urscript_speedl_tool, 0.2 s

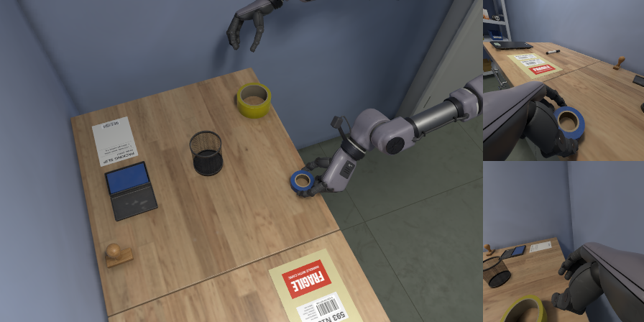R 3 786 886, -13 74 -66, -99 -3 16, 33, tips 15 22 124, 23 71 125, 5 71 125, -13 71 122, -33 72 109. L 159 912 510, -66 74 15, 14 -7 99, 36, tips 15 -12 124, 24 -81 126, 5 -44 63, -12 -43 56, -28 -40 51. Camera 925, -1 85 53, 100 1 0

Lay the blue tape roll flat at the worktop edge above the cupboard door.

speedl(in_tool([0.008, 0.013, 0.003, -0.08, 0.06, 0.07]), a=5) # right
rq_move(155) # right
set_thumb([0.001, -0.017, 0.000]) # right
set_index([0.004, 0.017, 0.000]) # right
set_middle([0.000, 0.018, 0.003]) # right
set_ring([0.000, 0.020, 0.000]) # right
set_little([0.000, 0.017, 0.002]) # right
speedl(in_tool([0.000, 0.000, 0.000, 0.00, 0.00, 0.00]), a=5) # left
rq_move(199) # left
set_thumb([-0.014, 0.058, 0.010]) # left
set_index([0.002, -0.054, 0.012]) # left
set_middle([0.000, 0.000, 0.000]) # left
set_ring([0.000, 0.000, 0.000]) # left
set_little([0.000, 0.000, 0.000]) # left
